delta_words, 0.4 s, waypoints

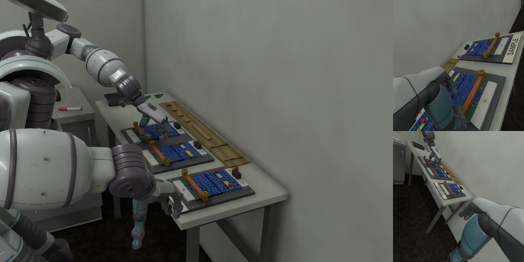R -88 629 792, 0 100 0, 51 0 86, 119, tips 21 -14 152, 30 130 154, 6 130 155. L -161 761 1539, -1 100 0, -99 -1 12, 18, tips 24 -32 133, 25 -85 135, 9 -55 93. Base. Camera 824, 1 42 91, 100 -2 0

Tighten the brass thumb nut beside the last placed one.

R right 1 down 1 tipaway 0t500500500i500500500m500500500 L right 19 near 43 ccw 26 tipright 1t500500500i500500500m499500499 B500500500
